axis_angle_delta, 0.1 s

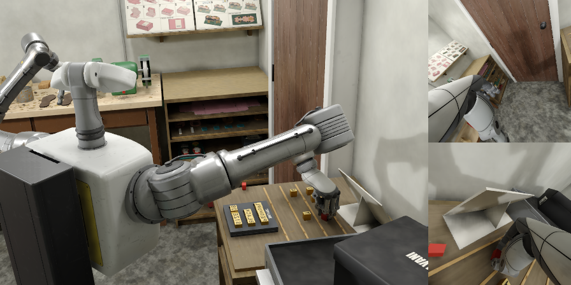R 628 -323 36, 0 0 -100, -19 -98 0, 7, tips 16 33 134, 17 66 135, 7 47 77, -11 44 68. L 381 557 338, 0 0 -100, -100 0 0, 104, tips 9 10 133, 25 -112 135, 6 -113 135, -11 -113 131. Camera -527 -882 823, 70 60 -39, 64 -77 -5

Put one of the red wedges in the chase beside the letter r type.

right position: 0.0 0.0 1.7; gripper: 0.0; thumb: 0.2 2.1 -0.7; index: 0.3 -1.9 -0.7; middle: 0.0 0.0 -0.3; ring: 0.0 0.0 -0.3
left position: 0.0 0.0 0.0
